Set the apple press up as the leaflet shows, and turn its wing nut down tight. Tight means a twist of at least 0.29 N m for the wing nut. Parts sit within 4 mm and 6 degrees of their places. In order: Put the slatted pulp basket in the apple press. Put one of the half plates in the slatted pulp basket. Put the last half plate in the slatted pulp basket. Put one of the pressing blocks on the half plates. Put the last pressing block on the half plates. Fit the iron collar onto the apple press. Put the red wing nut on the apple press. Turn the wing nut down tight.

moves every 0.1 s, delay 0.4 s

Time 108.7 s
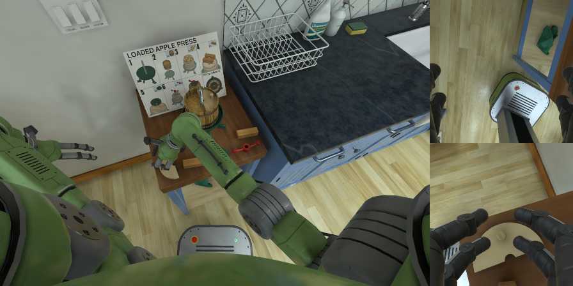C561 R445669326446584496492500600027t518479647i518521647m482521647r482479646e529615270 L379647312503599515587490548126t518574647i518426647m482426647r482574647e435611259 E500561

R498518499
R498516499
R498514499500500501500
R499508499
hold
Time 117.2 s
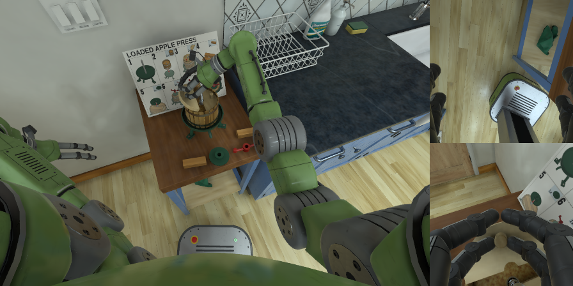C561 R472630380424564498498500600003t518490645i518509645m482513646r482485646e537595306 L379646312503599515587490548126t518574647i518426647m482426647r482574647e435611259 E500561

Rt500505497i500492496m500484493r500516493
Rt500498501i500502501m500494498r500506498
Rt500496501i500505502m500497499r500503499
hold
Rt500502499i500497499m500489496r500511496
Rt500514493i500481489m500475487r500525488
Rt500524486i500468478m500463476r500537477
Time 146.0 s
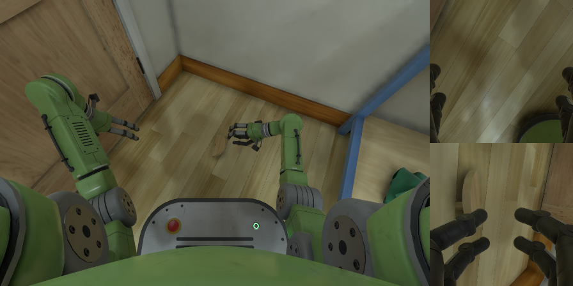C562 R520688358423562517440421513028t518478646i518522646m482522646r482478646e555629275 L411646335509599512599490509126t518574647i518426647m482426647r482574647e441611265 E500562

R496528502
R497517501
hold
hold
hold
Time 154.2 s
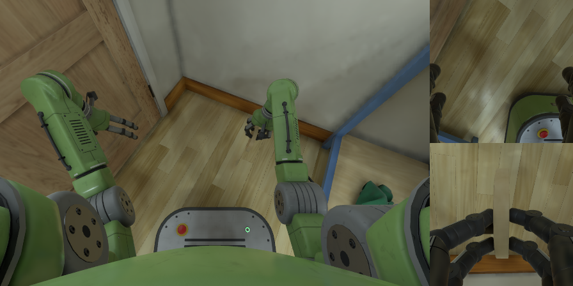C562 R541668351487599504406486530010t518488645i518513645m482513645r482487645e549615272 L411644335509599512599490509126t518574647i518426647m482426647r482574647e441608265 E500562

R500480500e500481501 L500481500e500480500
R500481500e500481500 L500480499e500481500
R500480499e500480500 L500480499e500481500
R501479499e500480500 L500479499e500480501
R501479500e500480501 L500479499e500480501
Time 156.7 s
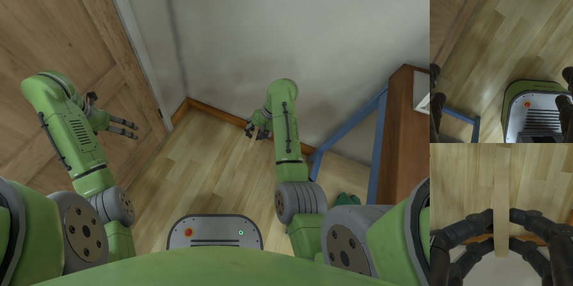C562 R541668351487599504406486530010t518488645i518513645m482513645r482487645e549615272 L411644335509599512599490509126t518574647i518426647m482426647r482574647e441609265 E500562

Re501499500 Le500499500
hold
hold
R501498500e501499501 L500497499e500499500
R501494500e501495501 L500494499e500495500
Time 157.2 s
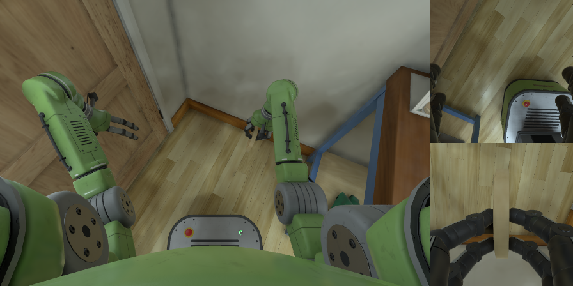C562 R541668351487599504406486530010t518488645i518513645m482513645r482487645e549615272 L411645335509599512599490509126t518574647i518426647m482426647r482574647e441610264 E500562

R500489499e501490500 L500490499e500491500
R500485499e500487500 L501486499e500487501
R500482499e500485501 L501482499e499485502
R500479499e500484501 L500479500e499482502
R500481499e500483501 L500480500e499482501
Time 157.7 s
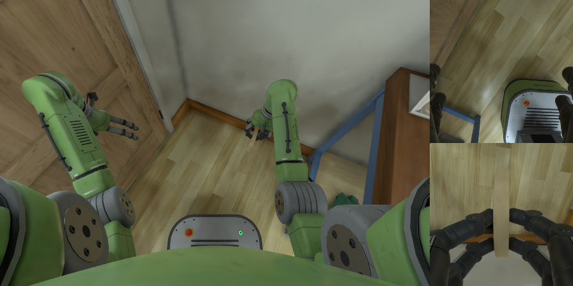C562 R541668351487599504406486530010t518488645i518513645m482513645r482487645e549615271 L411645335509599512599490509126t518574647i518426647m482426647r482574647e441609264 E500562

R500483500e500483501 L500483499e500483500
R500482500e500483501 L500483499e500483500
R501481499e500482501 L500481499e500482501
R501482499e500482500 L501481499e500483501
R500483499e500483501 L501483499e500484500
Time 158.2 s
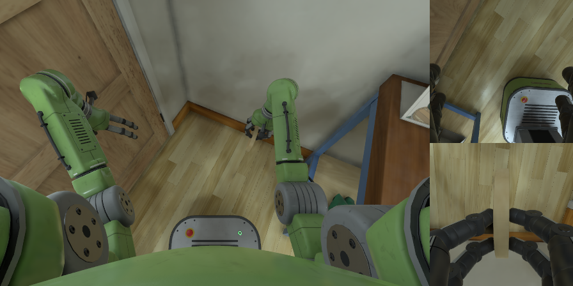C562 R541667351487599504406486531010t518488645i518513645m482513645r482487645e549615272 L411643335509599512599490509126t518574647i518426647m482426647r482574647e441609265 E500562

R500482499e500484501 L500483499e500483500
R500482499e500483501 L500482499e500483501
R500483500e500483501 L500483499e500484501
R500483499e500483501 L500483499e500483501
R501481499e500483501 L500481499e500482501
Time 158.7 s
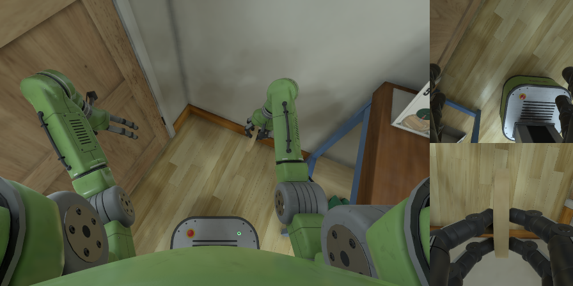C562 R541667351487599504406486530010t518488645i518513645m482513645r482487645e549615272 L411643335509599512599490509126t518574647i518426647m482426647r482574647e441609265 E500562

R501482499e500483501 L500482499e500483501
R500484499e500484501 L500484499e500484501
R500484499e500484501 L501484499e500485501
R500484500e500485501 L501484499e500485501
R500484499e500485501 L500484500e500485501
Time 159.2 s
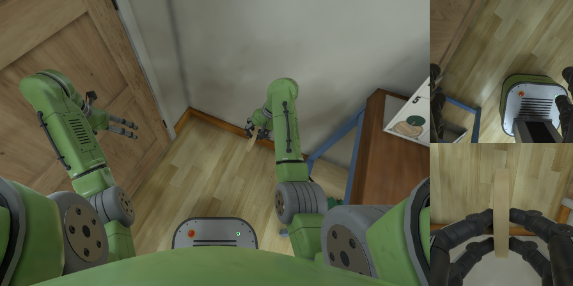C562 R541667351487599504406486530010t518488645i518513645m482513645r482487645e549615272 L411643335509599512599490509126t518574647i518426647m482426647r482574647e441609265 E500562

R500484499e500485501 L500484499e500485501
R500484499e500485501 L500484499e500485500
R500484499e500485501 L500485499e500485500
R501484499e500484501 L500484499e500485501
R501485499e500485501 L501484499e500485501
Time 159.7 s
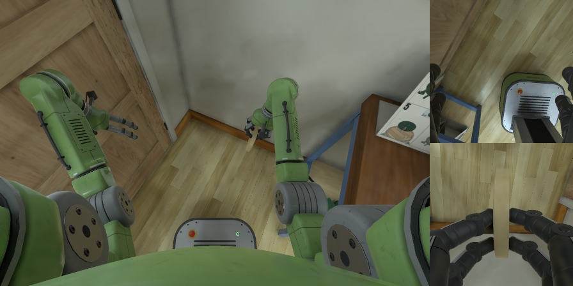C562 R541667351487599504406486530010t518488645i518513645m482513645r482487645e549615272 L411643335509599512599490509126t518574647i518426647m482426647r482574647e441609265 E500562

R500485499e500485501 L501485499e500485500
R500483499e500484501 L500484499e500484501
R500484499e500484501 L500484499e500485501
R500484499e500484501 L500483499e500485501
R500484499e500485501 L501484499e500485501
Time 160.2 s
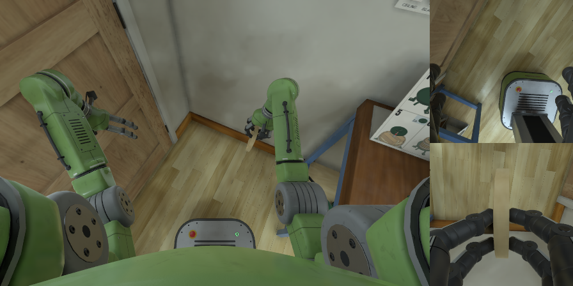C562 R541667351487599504406486530010t518488645i518513645m482513645r482487645e549615272 L411643335509599512599490509126t518574647i518426647m482426647r482574647e441609264 E500562

R501484499e500485501 L500484499e500485501
R501484499e500485501 L500485499e500485501
R500484499e500485501 L500484499e500485501
R500485500e500485501 L501485499e500485500
R500485500e500485501 L501485499e500485500
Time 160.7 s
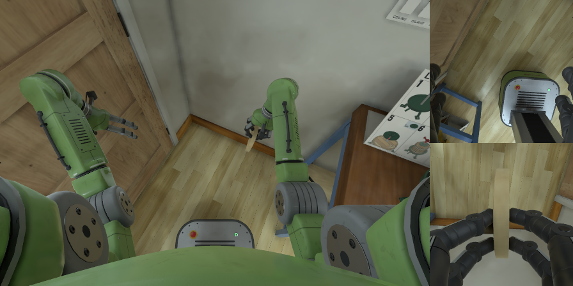C562 R541667351487599504406486530010t518488645i518513645m482513645r482487645e549615272 L411643335509599512599490509126t518574647i518426647m482426647r482574647e441609265 E500562

R501484499e500485501 L500484499e500485501
R501484498e500485500 L500484499e499485501
R500484499e500485501 L500484499e500485501
R500484499e500485501 L501485499e500486501
R500486499e500486501 L501486499e500486500
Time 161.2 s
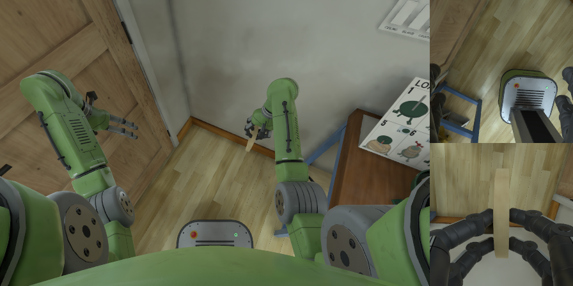C562 R541667351487599504406486530010t518488645i518513645m482513645r482487645e549615272 L411643335509599512599490509126t518574647i518426647m482426647r482574647e441609264 E500562

R500490499e501487500 L500489499e501488500
R500493499e501490500 L500493499e500492500
R501497499
hold
hold
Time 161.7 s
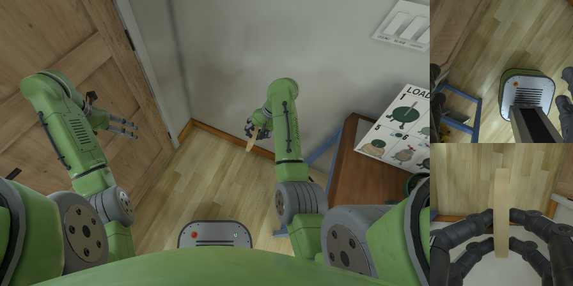C562 R541668351487599504406486530010t518488645i518513645m482513645r482487645e549615272 L411644335509599512599490509126t518574647i518426647m482426647r482574647e441609264 E500562

hold
R506500493499500496500
R512501486497501491500i500464477r500533481
R518503479495501485500
R524504474494501481500
R529506469492502477500
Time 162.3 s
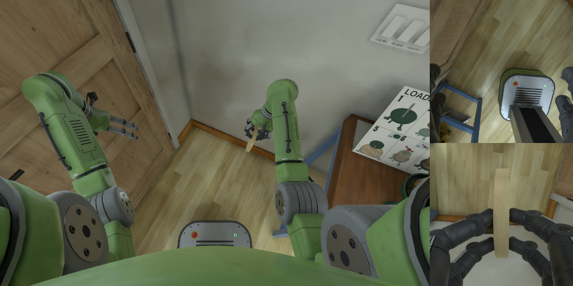C562 R542668350488599504406487531010t518488645i518513645m482513645r482487645e549615271 L411644335509599512599490509126t518574647i518426647m482426647r482574647e441609264 E500562

R532507466491502475500
R533508464490502473500
R534509463490503473500
R534510463490503473500
R535510463489502473500
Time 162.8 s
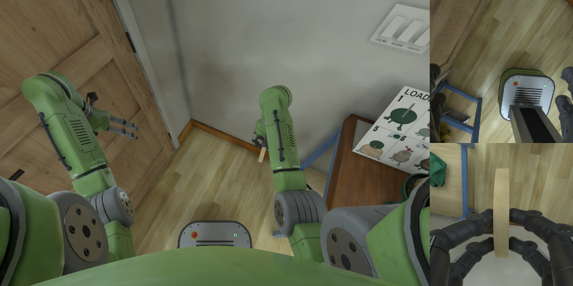C562 R555671337521598493408522532010t518488645i518513645m482513645r482487645e548616264 L411644335509599512599490509126t518574647i518426647m482426647r482574647e441609264 E500562

R535510463488502473500
R535510463488502474500
R535510464488502474500
R536511464488502474500
R536511464488502474500
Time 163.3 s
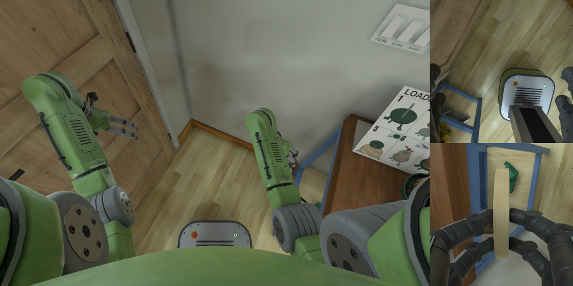C562 R575675317563573474432568527010t518488645i518513645m482513645r482487645e548620257 L411644335509599512599490509126t518574647i518426647m482426647r482574647e441609265 E500562

R535511465489502475500
R531510468490502478500
R527509472491502482500
R520506479493501486500
R514504485495501490500
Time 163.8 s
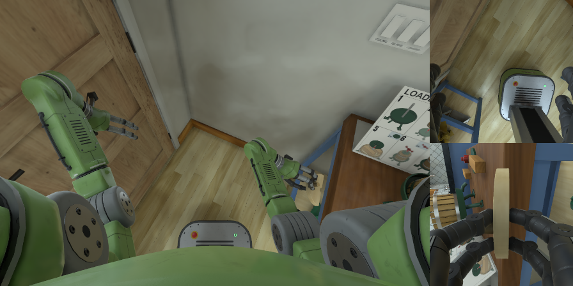C562 R595680298587528459474596510010t518488645i518513645m482513645r482487645e548627255 L411644335509599512599490509126t518574647i518426647m482426647r482574647e441609265 E500562

R507502491
R502501496499500499500
hold
hold
hold
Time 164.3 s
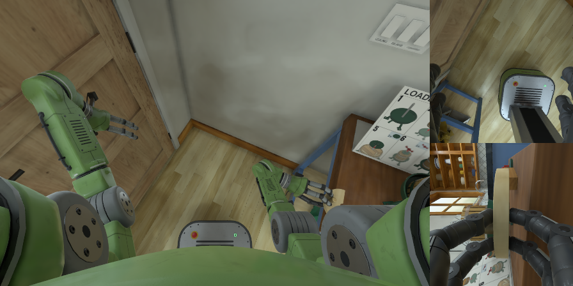C562 R606683286589498455501600497010t518488645i518513645m482513645r482487645e549632258 L411644335509599512599490509126t518574647i518426647m482426647r482574647e441609265 E500562

hold
hold
R501500498
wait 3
R505505498
R509511496500500499500
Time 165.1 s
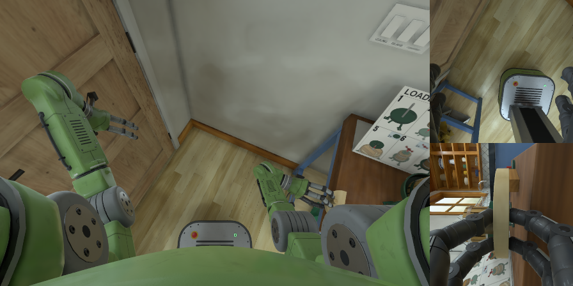C562 R606683286589498455501600497010t518488645i518513645m482513645r482487645e549632257 L411644335509599512599490509126t518574647i518426647m482426647r482574647e441609265 E500562

R510513495
R509512496
R506510497501499500500
R503507497
R502504498
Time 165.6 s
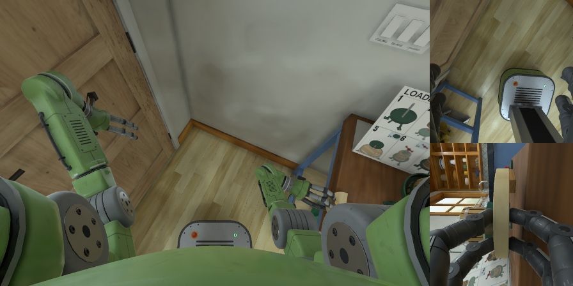C562 R610687284589497455502600497009t518488645i518513645m482513645r482487645e550633260 L411644335509599512599490509126t518574647i518426647m482426647r482574647e441609265 E500562

hold
hold
hold
R500501498
R499501499t500519491i500472485m500473486r500527487
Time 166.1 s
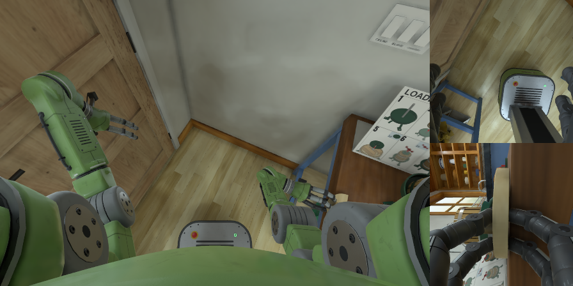C562 R612690284590496456503600497009t518488645i518513645m482512645r482487645e551634261 L412644335509599512599490509126t518574647i518426647m482426647r482574647e441609265 E500562

Rt500507497i500490496m500490496r500510497
R500500499t500499500i500501500m500499500r500499500
Rt500499500m500501500
Rt500499500i500501500m500501500r500499500
Rt500498500i500501500m500502500r500499500
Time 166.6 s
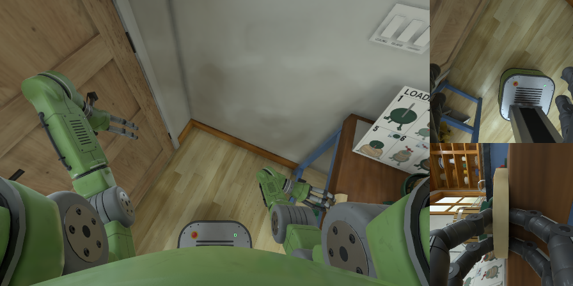C562 R611690284590497456502600497010t518487646i518513645m482513646r482487646e550634262 L411644335509599512599490509126t518574647i518426647m482426647r482574647e441609265 E500562

Rt500495500i500505500m500506500r500495500
Rt500494500i500507500m500508500r500494500
Ri500508500m500508500
Ri500507501m500507501
Ri500506501m500506501
hold
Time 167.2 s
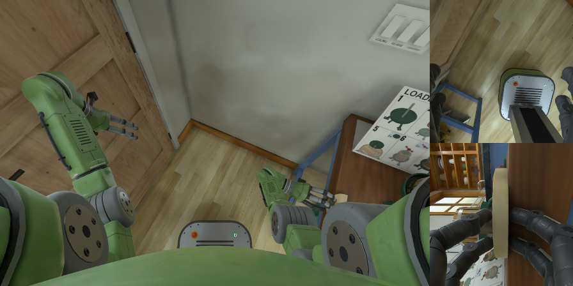C562 R611690284589497455502600497022t518481646i518518645m482518646r482481646e550634261 L411644335509599512599490509126t518574647i518426647m482426647r482574647e441609265 E500562

Ri500503501m500503501
Ri500502501
Rt500500501i500501502
R499500500m500501502
R490500504m500500501
R480500509i500499500m500497500
R474499513i500497499
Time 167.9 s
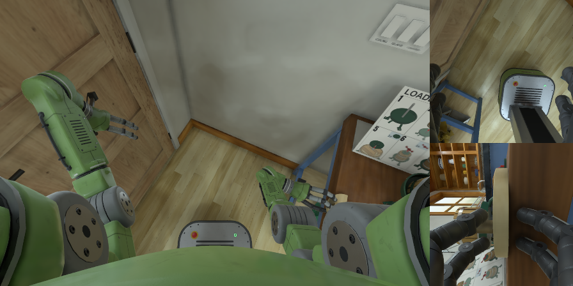C562 R611690284589497455502600498030t518478646i518524646m482524646r482478646e551634261 L411644335509599512599490509126t518574647i518426647m482426647r482574647e441609265 E500562

R472499514502500501500
R472498513510499504500i500497499
R473496511517499507500
R474495508522500510500i500499500
R474494508526500512500
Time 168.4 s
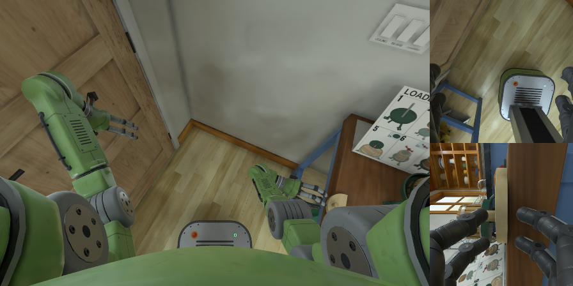C562 R600690289590498456502600499029t518479647i518523647m482523647r482478646e548634266 L411644335509599512599490509126t518574647i518426647m482426647r482574647e441609265 E500562

R472493509527502513500
R468492511527503513500
R463489513525505513500
R458486515524506514500
R455484515521507514500
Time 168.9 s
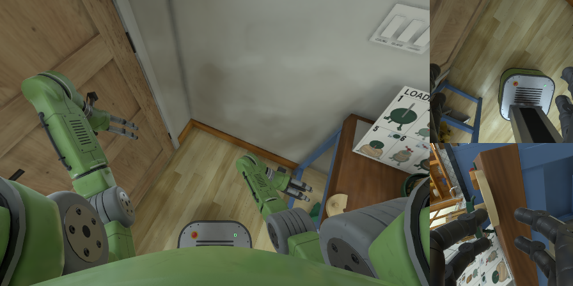C562 R585689295587532463483590539028t518479647i518522647m482523647r482478646e547628255 L411644335509599512599490509126t518574647i518426647m482426647r482574647e441609265 E500562

R454482515518507514500
R453481516516508513500
R453481516514508513500
R453481517513509513500e493487510
R453481517513509513500e493493510
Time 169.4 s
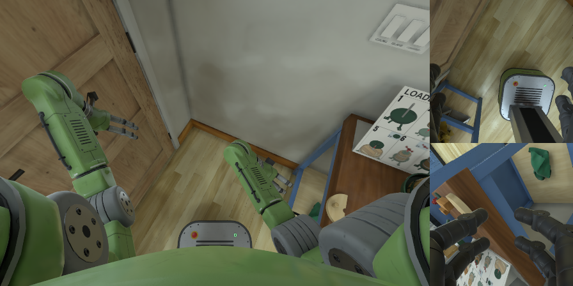C562 R561682304572566476470560574028t518479647i518522647m482523647r482478646e547618251 L411644335509599512599490509126t518574647i518426647m482426647r482574647e441609265 E500562

R453481517512509514500e492494510
R453480516512510514500e492495511
R454481516511511514500e491495512
R453481517510510515500
R454481517508510516500
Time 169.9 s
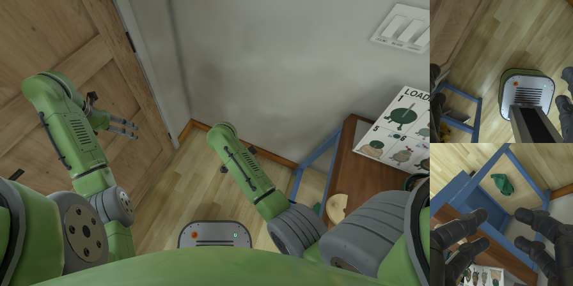C562 R535672313551585486472532591028t518479647i518522647m482523647r482478646e543612257 L411644335509599512599490509126t518574647i518426647m482426647r482574647e441609265 E500562

R454481516507511516500
R454481516507511516500
R454482516506511516500
R453482517505511516500
R454482517504511516500
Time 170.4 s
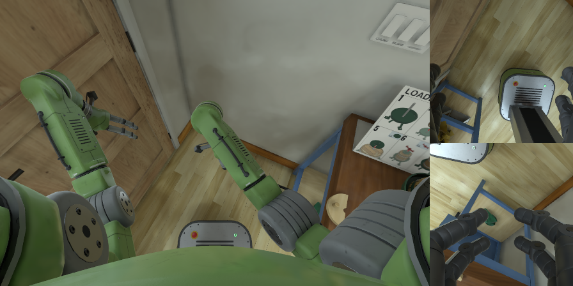C562 R508662323524597494486510599028t518479647i518522647m482523647r482478646e538607264 L411644335509599512599490509126t518574647i518426647m482426647r482574647e441609265 E500562

R457483515503511516500
R461484514503510515500
R470488511502508512500
R479491507501505509500
R489495503
